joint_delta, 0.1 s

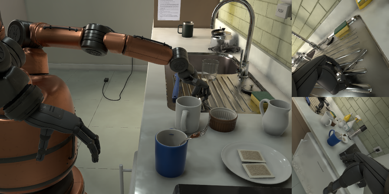R joints 23 0 -47 118 47 40 -108, 243 -511 143, 0 0 -100, 100 0 0, 81, tips 13 -10 103, 18 89 104, 3 90 105, -11 90 102. L joints -38 97 -71 39 38 41 41, 696 -47 -10, 2 -7 -100, -93 -38 0, 8, tips 14 -25 90, 15 -54 92, 5 -36 62, -8 -34 55. Torso joints 134. Camera 319 -923 446, 16 89 -42, 99 -17 1

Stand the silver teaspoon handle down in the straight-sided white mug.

L500500500500500500500493t500496500i500505500m500500500r500500500
